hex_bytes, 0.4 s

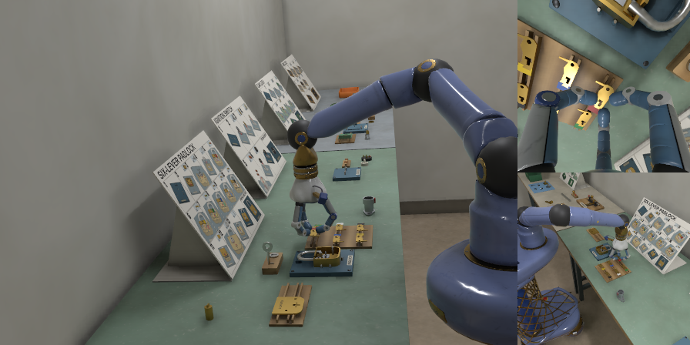R 73 586 1501, 1 100 0, -98 1 18, 19, tips 0 -18 133, 15 9 132, -15 9 132. Base. Camera 617, -3 27 96, 99 10 0

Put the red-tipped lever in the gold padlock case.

A7B73B76F8C580A80CF94800800800800800800800800800800800800
